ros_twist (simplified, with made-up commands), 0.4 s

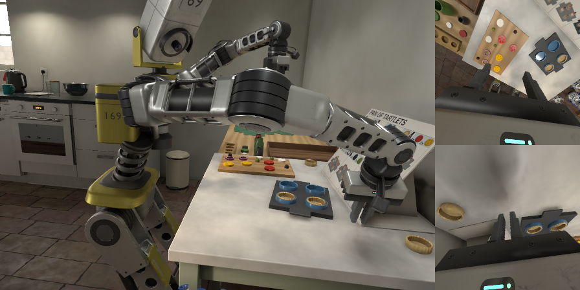R 560 -247 54, 6 38 -92, -99 15 0, 12. L 419 207 312, 0 0 -100, 26 -97 0, 70. Base. Camera 219 -833 362, 0 97 -25, 100 1 5

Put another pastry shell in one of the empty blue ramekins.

right_twist: {linear: {x: 0.084, y: -0.042, z: -0.001}, angular: {x: -0.03, y: 0.01, z: -0.70}}
right_gripper: {position: 0.012}
left_twist: {linear: {x: 0.000, y: 0.000, z: 0.000}, angular: {x: 0.00, y: 0.00, z: 0.00}}
left_gripper: {position: 0.070}
cmd_vel: {linear: {x: 0.000, y: 0.000}, angular: {z: 0.000}}
